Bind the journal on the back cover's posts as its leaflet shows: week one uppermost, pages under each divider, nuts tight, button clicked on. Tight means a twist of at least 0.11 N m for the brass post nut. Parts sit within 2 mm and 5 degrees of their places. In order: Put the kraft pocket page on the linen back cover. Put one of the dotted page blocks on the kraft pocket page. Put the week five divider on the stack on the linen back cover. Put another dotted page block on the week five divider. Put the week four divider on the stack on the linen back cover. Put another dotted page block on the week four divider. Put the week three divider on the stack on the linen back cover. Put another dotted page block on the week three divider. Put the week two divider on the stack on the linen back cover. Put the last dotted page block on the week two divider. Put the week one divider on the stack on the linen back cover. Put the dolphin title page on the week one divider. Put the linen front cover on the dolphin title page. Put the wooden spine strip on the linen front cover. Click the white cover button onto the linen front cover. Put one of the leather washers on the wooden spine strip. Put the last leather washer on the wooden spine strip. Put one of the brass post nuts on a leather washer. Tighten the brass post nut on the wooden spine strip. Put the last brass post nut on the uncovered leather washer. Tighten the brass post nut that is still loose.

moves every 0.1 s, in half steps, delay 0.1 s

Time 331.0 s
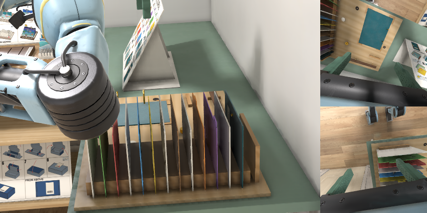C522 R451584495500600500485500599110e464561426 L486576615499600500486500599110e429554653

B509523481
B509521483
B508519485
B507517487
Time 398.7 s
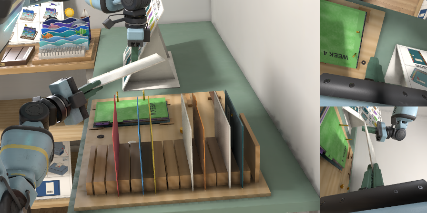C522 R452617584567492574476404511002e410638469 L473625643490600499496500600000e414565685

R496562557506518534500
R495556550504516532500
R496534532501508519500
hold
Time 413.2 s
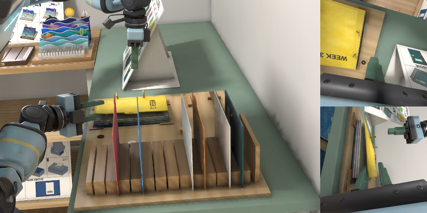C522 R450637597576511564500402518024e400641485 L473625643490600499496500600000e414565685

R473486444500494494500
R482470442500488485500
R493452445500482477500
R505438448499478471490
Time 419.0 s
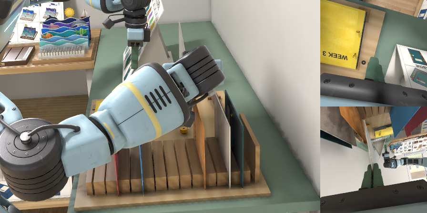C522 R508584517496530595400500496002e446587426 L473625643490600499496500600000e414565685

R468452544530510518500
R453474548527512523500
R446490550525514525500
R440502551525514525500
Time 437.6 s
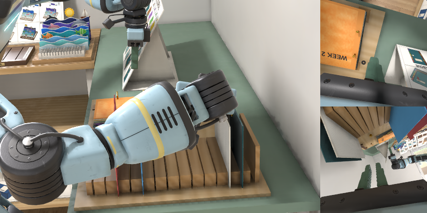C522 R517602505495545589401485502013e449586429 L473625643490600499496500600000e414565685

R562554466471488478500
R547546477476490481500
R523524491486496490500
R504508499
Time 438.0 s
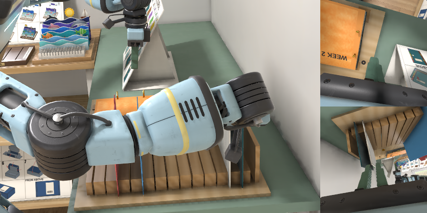C522 R529612498495561579400499495013e456583436 L473625643490600499496500600000e414565685

hold
hold
R501510511
R501518521
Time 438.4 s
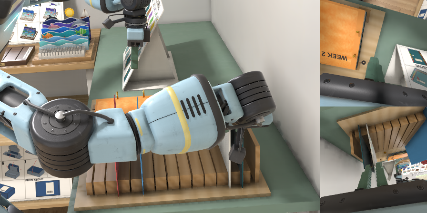C522 R529612499496562578400500496013e456584437 L473625643490600499496500600000e414565685

R499522527
R499522527
R499522529
R497518526
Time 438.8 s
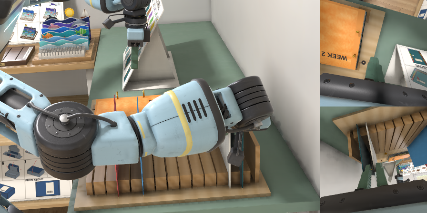C522 R529617504496562578400499496013e456587439 L473625643490600499496500600000e414565685

R498512514
R501504504
hold
R500500500500500500487
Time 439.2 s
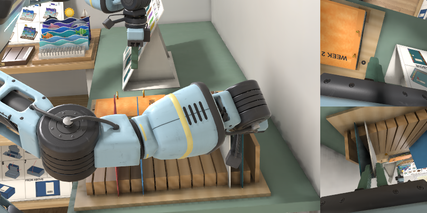C522 R528619507496562578400500496013e457587440 L473625643490600499496500600000e414565685

hold
hold
R500500500500500498500
hold
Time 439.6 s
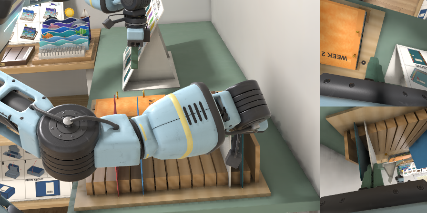C522 R528619507496562578400499495002e456587440 L473625643490600499496500600000e414565685

R502500500
hold
hold
R501466502
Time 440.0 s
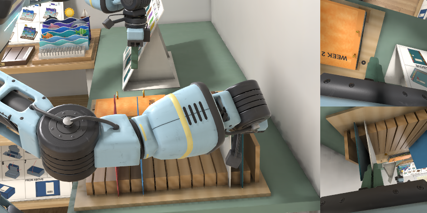C522 R528619507496562578400499495002e457587440 L473625643490600499496500600000e414565685

R500430506504500499500e504472491
R502410517516500500500e506474493
R501406529529500499500
R499406535537500501500
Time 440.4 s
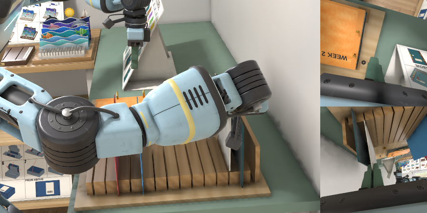C522 R528605510496556583400500495002e458583439 L473625643490600499496500600000e414565685

R499406537539500500500
R499408537539500502500
R494410538538502504500e504506509
R481426541535506509500
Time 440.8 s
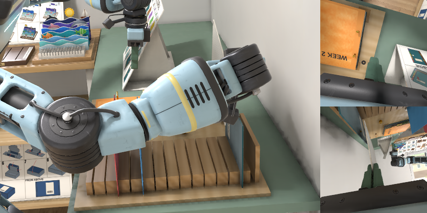C522 R528584518496530595400500495002e458585441 L473625643490600499496500600000e414565685

R464444543530510518500
R449466545527512523500
R437482544525514525500
R429496544525514525500
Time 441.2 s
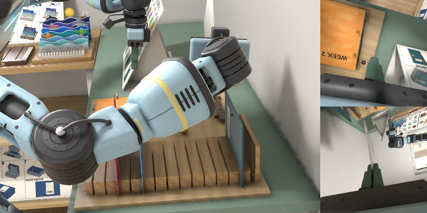C522 R519573528501508600401486503002e451593437 L473625643490600499496500600000e414565685

R427504543525512525500e450542471
R425512545525512525500e449538475
R423516544522514526500
R422518546522514526500
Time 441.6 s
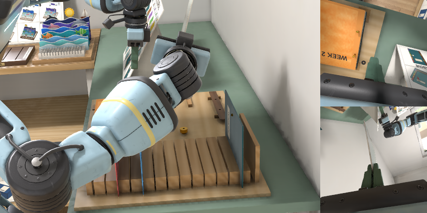C522 R503575537513492599407465509002e440601430 L473625643490600499496500600000e414565685

R420520548522514526500
R417520551522514528500
R417520551520516528500
R420520554517516529500e521476497
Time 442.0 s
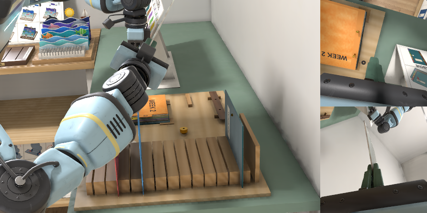C522 R484579548527481594418444512002e435603427 L473625643490600499496500600000e414565685

R425526553515516531500e530494520
R432536557512516532500e525524546
R440540557512516532500e514552566
R450550559511516532500e494576579
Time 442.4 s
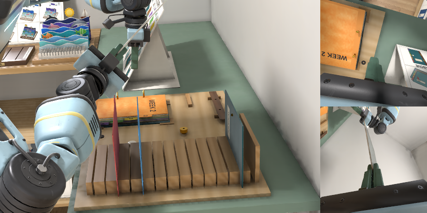C522 R468585559543479588435425514002e440607436 L473625643490600499496500600000e414565685

R458562559511516532500e474588586
R466572560511516532500e453590589
R472580561511516532500e432586588
R476582562510516534500e426574586
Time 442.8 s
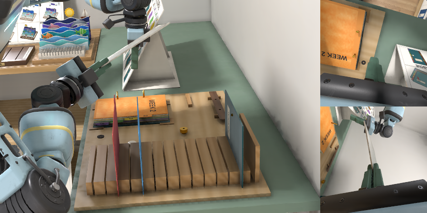C522 R459599572558485580457411515002e430627455 L473625643490600499496500600000e414565685

R478584561508516533500
R478584561508516533500
R480584561508516533500
R482580562508516533500
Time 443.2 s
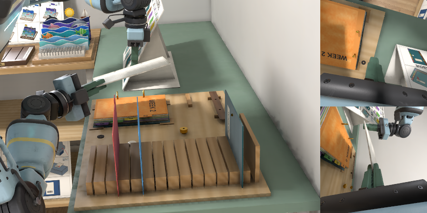C522 R454618586570497571483402513002e414638473 L473625643490600499496500600000e414565685

R485572558507514531500
R491544535505508520500
R498514510
hold
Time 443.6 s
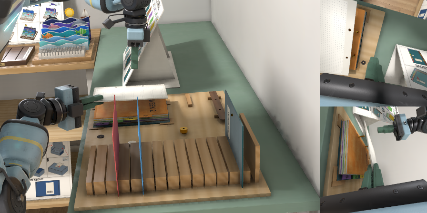C522 R451630596576507565502400509002e406640484 L473625643490600499496500600000e414565685

hold
R500504515499502498500
R500510525497502497500
R497512518
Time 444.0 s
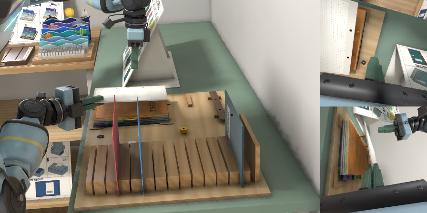C522 R451630598576507564501400510002e406640486 L473625643490600499496500600000e414565685

R499512506
R500512500
R500512500e504500499
R500514500496502499500e506500500
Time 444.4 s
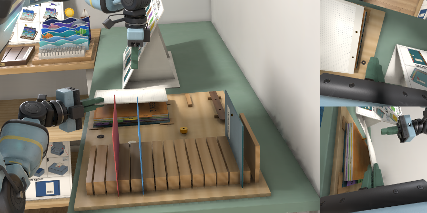C522 R451633599576507564501401511002e406640487 L473625643490600499496500600000e414565685

R500514500493500496500
R500514500493500496500
R500514500495500497500
R500508500497500497500
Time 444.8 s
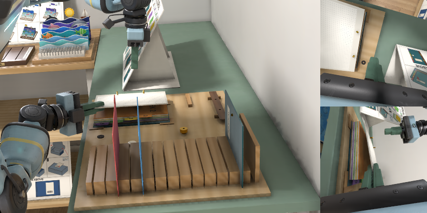C522 R451636599576509564499401515002e406640487 L473625643490600499496500600000e414565685

hold
hold
R500500500500500500514
R500500500500500500512
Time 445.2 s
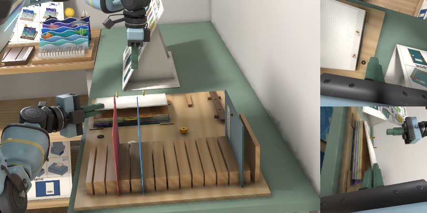C522 R451637599576509564498401516008e407640487 L473625643490600499496500600000e414565685

hold
hold
R497500495
R485498478
R472498456
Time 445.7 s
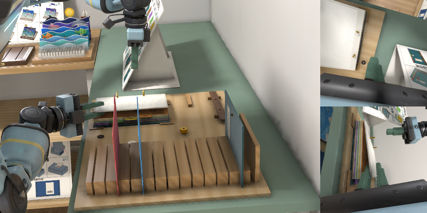C522 R450637598576508564498401516014e406640485 L473625643490600499496500600000e414565685

R469492445499496496500
R473482446497490489500
R484466450496482483500
R493456453496476476500e547476419
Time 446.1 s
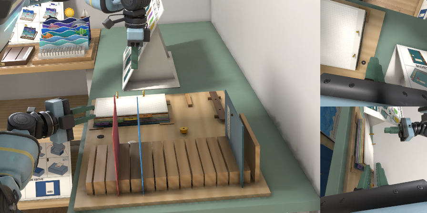C522 R444634587573506568492402517014e406640470 L473625643490600499496500600000e414565685

R499448456496474474500e558468420
R505440458496474474500e559462424
R508438459496474476500e560456427
R510436459496474474500e561448429
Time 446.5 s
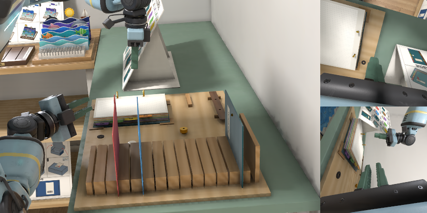C522 R444622577559496581470406516014e419631453 L473625643490600499496500600000e414565685

R512434460496472474500
R514434460496472474500
R515436458496474474500
R514440454496474474500
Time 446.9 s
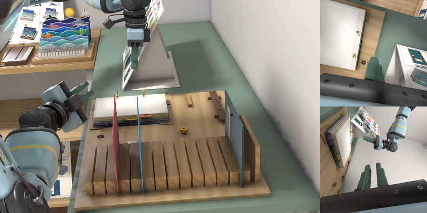C522 R447609568539489591450414511014e431617438 L473625643490600499496500600000e414565685

R515442450496476474500
R516446446494476476500
R512454445492478475500
R510466445491480477500
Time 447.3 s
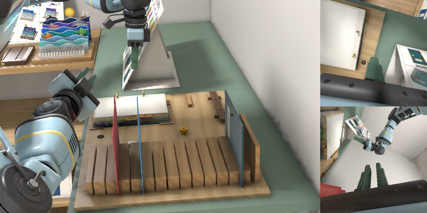C522 R451596556519487597433426504014e431604424 L473625643490600499496500600000e414565685

R510474438489482477500e432508466
R512482427488482474500e439496466
R513488423484482473500e451480465
R514498421482484475500e462466462
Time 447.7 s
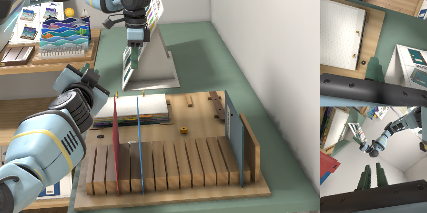C522 R454591541504494600420439499014e417602416 L473625643490600499496500600000e414565685

R514506421480486474500
R513512423478488474500
R515518425475490475500
R518522430475490475500
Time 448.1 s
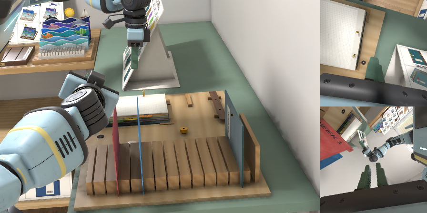C522 R457593524495511599410456500014e412592408 L473625643490600499496500600000e414565685

R519524433475490477500
R520528437475490477500
R521530441473492477500
R522532446473492477500
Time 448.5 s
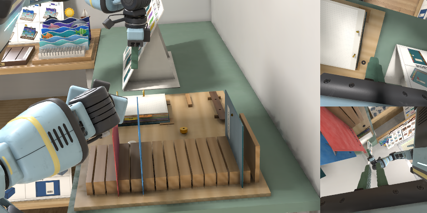C522 R462599509491530595404473499014e410583404 L473625643490600499496500600000e414565685

R521532452472492479500
R519536457472492479500e503478495
R517540465471492478500
R515542473471494478500
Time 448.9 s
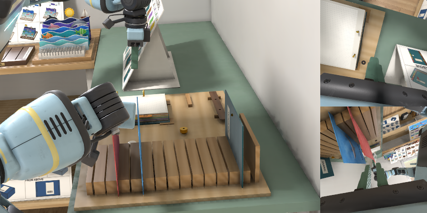C522 R466607499493551586401490497014e410579403 L473625643490600499496500600000e414565685

R510534484478496482500
R504516493
hold
hold
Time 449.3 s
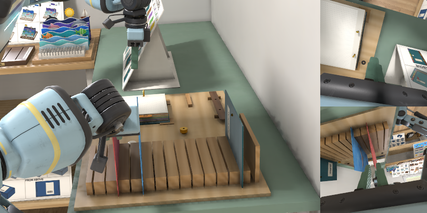C522 R468612496496562579400500495014e410579403 L473625643490600499496500600000e414565685

hold
R499508510
R501518521
R501522527
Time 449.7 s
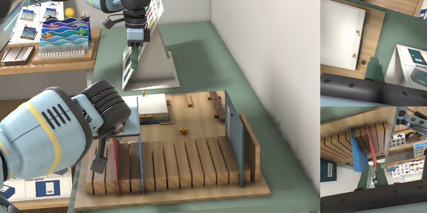C522 R468614498496561579400500495014e412581404 L473625643490600499496500600000e414565685

R499522527
R497520526
R498518524
R500512515
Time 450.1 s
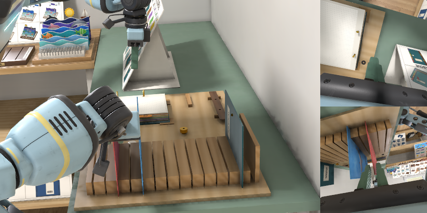C522 R468618504496562579400500495014e414587406 L473625643490600499496500600000e414565685

hold
hold
R500500500500500500486
hold
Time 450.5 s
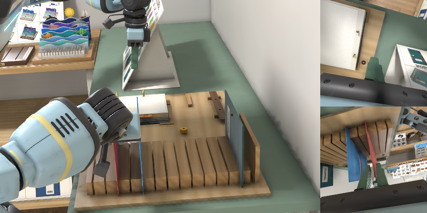C522 R468619504496562579400500495007e414587407 L473625643490600499496500600000e414565685

hold
hold
hold
hold
R500466502
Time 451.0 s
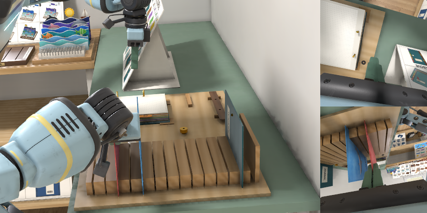C522 R468619505496562579400500495001e415587407 L473625643490600499496500600000e414565685

R500432506504500499500
R500412516515500500500
R501408529529500501500
R499406537535500501500e507504504
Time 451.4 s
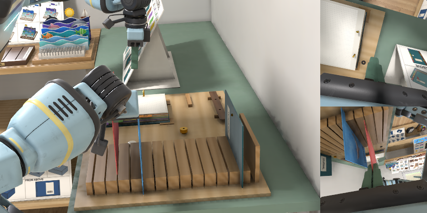C522 R468601508496553585400500495001e416585407 L473625643490600499496500600000e414565685

R499408537537500499500e507506504
R499408537539500500500
R499414537538502504500
R499434535534506511500
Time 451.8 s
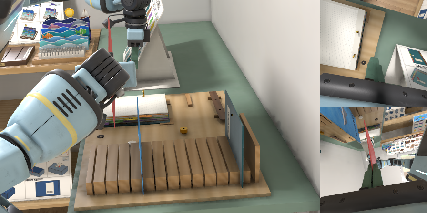C522 R467582516496527596400499496001e419589409 L473625643490600499496500600000e414565685

R497460534530508520500
R493488535527510525500
R493508535524512527500
R493522535522514528500
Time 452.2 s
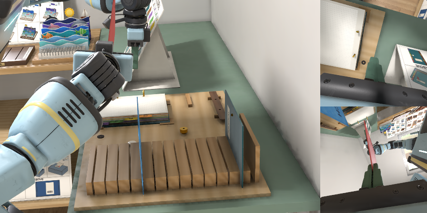C522 R466577524501507600402482502001e418595412 L473625643490600499496500600000e414565685

R495532536522514528500
R494540538522514528500
R494546540520514528500e482544522
R493548544519514530500e485542525
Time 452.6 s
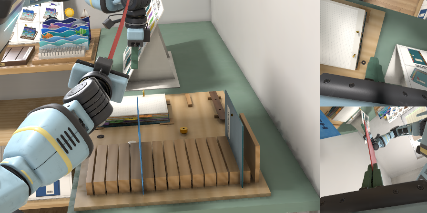C522 R465586532512492599409460508001e414605416 L473625643490600499496500600000e414565685

R494548546517514529500
R493548550517514529500
R493548552517516531500
R491546558515516531500
